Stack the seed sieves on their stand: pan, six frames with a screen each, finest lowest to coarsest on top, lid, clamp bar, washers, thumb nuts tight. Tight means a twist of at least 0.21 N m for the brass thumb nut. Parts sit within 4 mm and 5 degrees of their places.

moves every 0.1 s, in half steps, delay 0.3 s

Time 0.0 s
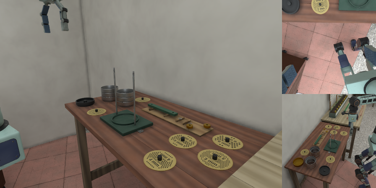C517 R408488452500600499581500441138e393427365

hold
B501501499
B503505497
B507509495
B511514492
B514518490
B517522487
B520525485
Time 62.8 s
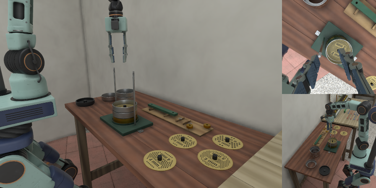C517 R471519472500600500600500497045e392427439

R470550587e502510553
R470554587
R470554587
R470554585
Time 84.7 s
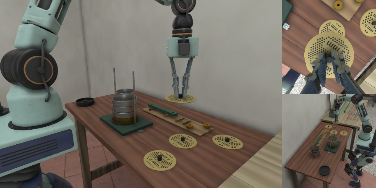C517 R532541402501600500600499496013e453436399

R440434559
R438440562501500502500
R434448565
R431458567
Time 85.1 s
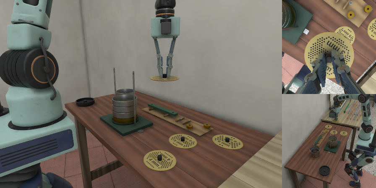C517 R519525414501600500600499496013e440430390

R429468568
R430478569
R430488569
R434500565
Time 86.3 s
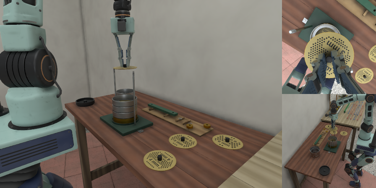C517 R481523450500600499600500496013e430427383

R498590501e502514548
R502572499e505512542
R500546500e503508527
R499524498
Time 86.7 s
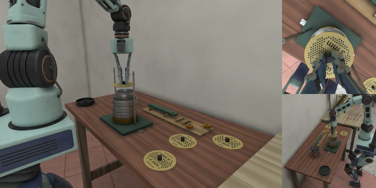C517 R479544452500600499600500496013e430429393

hold
R500502500
hold
hold
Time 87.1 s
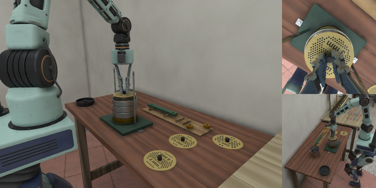C517 R479553452500600500600500496013e430431399

R500510500
R499524498
R497536499
R498542501
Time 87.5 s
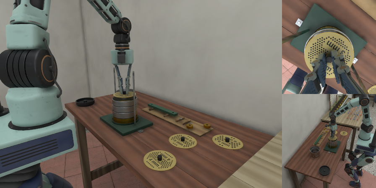C517 R479554452500600500600500496013e430431400

R500536500
R500522500
R500508500
hold
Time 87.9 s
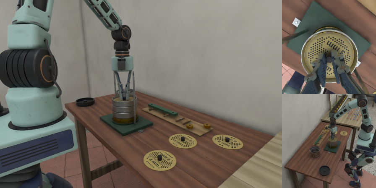C517 R479562452500600499600500496013e431433404

hold
hold
R500500500500500500532
hold
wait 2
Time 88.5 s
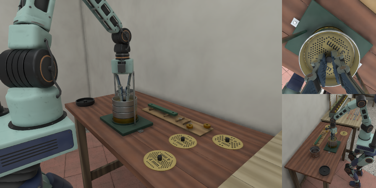C517 R479564452500600500600500496013e432434406

hold
hold
R500498500
R500486500
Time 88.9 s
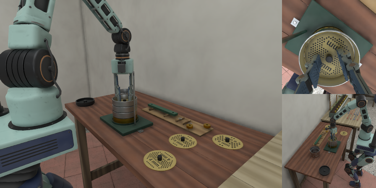C517 R479564452500600500600500496044e432434406

R500470500
R500446500
R500422500
R499404498
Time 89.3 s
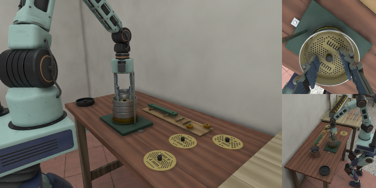C517 R479562452500600500600500496045e432434405

R500394500
R500394504
R500398512
R499414524
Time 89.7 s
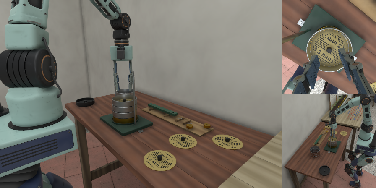C517 R478546452500600500600500496045e430430394

R498432534
R496460550
R495480564
R495500579e493520575
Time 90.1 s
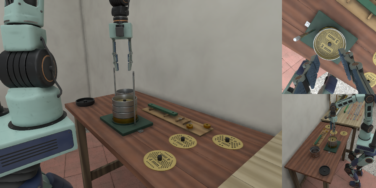C517 R479524455500600500600500496045e429428386

R495516590
R492532597
R495546598
R495554595
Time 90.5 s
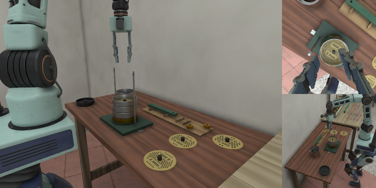C517 R477518468500600500600500496045e429430397

R494558593
R495564590
R494568589
R495568586
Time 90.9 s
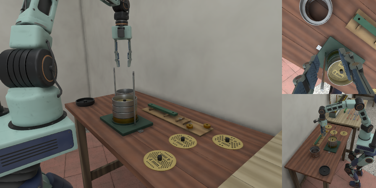C517 R476527489500600499600500496045e429440417

R494570581
R497574563e507562552
R499574543
R500556523
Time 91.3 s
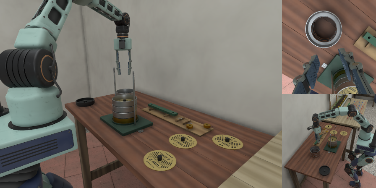C517 R474542509500600499600500497045e432454434

R503536508
R500516500
hold
hold
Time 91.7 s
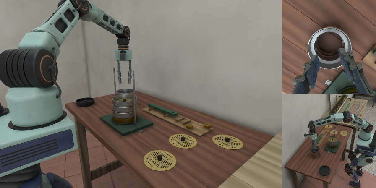C517 R473557519500600499600500496045e434465444

hold
R500506500500500500540
R500512500500500500540
R500516500500500500540
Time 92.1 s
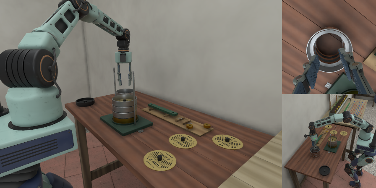C517 R473559519500600500600500496045e433466444

R502518499500500500540
R502518499500500500540
R499518498500500500540
R499516498500500500540
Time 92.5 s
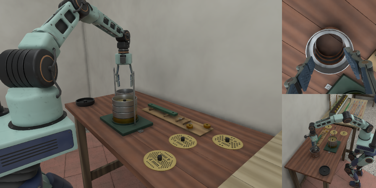C517 R473562519500600500600500496075e433466444

R500516500500500500528
R502516499
R500518500
R500518500
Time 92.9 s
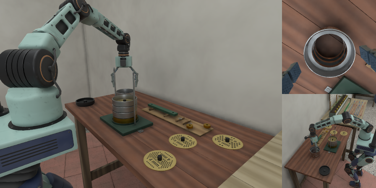C517 R473565518500600500600500496131e434467445

R500518500
R500522500
R500526500
R500526500
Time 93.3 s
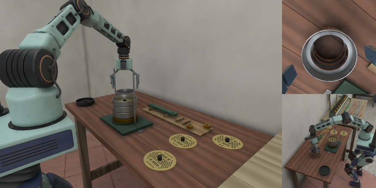C517 R473569518500600499600500496138e434469446

R500520500
R500512500
hold
hold
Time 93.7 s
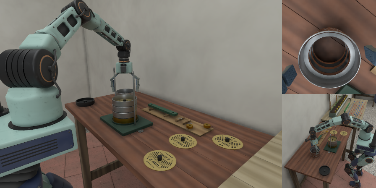C517 R473575518500600499600500496138e434471447

hold
R500500500500500500460
R500500500500500500460
R500500500500500500460
R500500500500500500460
R500500500500500500460
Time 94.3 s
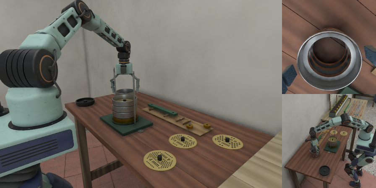C517 R473576518500600500600500496138e434471447

R500500500500500500490
R500494500500500500490
R500482500500500500490
R501462497
